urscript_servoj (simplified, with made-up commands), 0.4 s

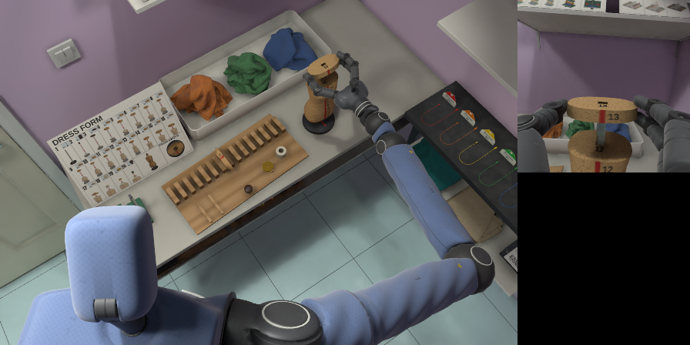R joints 44 50 -61 84 4 16 152, 1008 -248 327, 74 67 0, 67 -74 0, 108, tips 0 -70 177, 15 59 178, -15 62 178. Torso joints 912. Base. Camera -58 -271 1668, 44 12 -89, 16 -99 -5
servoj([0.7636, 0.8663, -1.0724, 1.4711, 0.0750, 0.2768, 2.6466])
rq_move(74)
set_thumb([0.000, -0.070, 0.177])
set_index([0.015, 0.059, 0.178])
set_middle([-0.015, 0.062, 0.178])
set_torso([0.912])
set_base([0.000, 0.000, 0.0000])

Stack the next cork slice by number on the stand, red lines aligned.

servoj([0.7542, 0.8591, -1.0716, 1.4577, 0.0799, 0.2867, 2.6387])
rq_move(99)
set_thumb([0.000, -0.062, 0.177])
set_index([0.015, 0.054, 0.178])
set_middle([-0.015, 0.054, 0.178])
set_base([0.000, 0.000, 0.0001])
